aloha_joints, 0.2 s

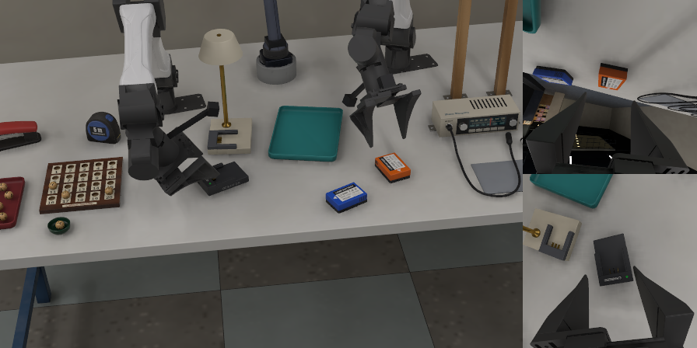R joints -12 34 86 78 64 61, 402 -262 61, -17 48 -86, 97 24 -6, 75. L joints 33 10 115 17 117 30, 442 119 66, 71 8 -70, -11 99 -1, 75. Camera 1859 -479 1105, -79 18 -59, 26 97 -5
[0.577, 0.179, 2.000, 0.293, 2.040, 0.529, 0.99, -0.210, 0.594, 1.494, 1.360, 1.118, 1.064, 1.00]

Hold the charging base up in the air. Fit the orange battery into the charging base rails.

[0.577, 0.209, 2.014, 0.255, 2.042, 0.534, 0.99, -0.210, 0.594, 1.543, 1.305, 1.113, 1.056, 1.00]
